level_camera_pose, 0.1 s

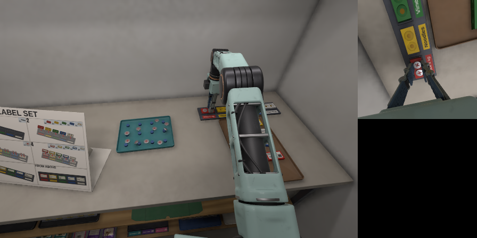R 171 597 693, 0 100 0, 12 0 -99, 23. Base. Camera 639, 0 70 71, 100 0 0
R543649423500600500512500401023 B500500500

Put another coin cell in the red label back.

R543649423500600500512500401033
